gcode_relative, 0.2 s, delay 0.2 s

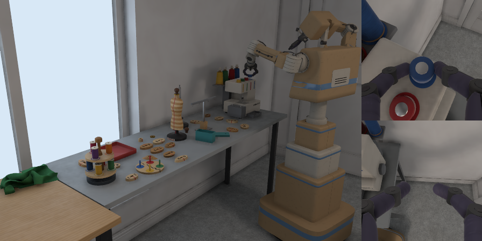R 488 -324 481, 68 18 -71, 26 -97 -1, 28, tips 0 -23 146, 0 22 147. L 614 -16 285, 49 -52 -70, -73 -68 -1, 25, tips 0 21 146, 0 -20 146. Base. Camera -1174 1926 721, 78 -56 -30, -58 -81 0

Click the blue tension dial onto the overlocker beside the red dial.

T1 G91 G1 X0.0 Y0.0 Z0.0 A0.0 B0.0 C0.0 S28.5
T2 G91 G1 X0.2 Y-0.3 Z-5.9 A0.0 B0.0 C0.0 S10.4
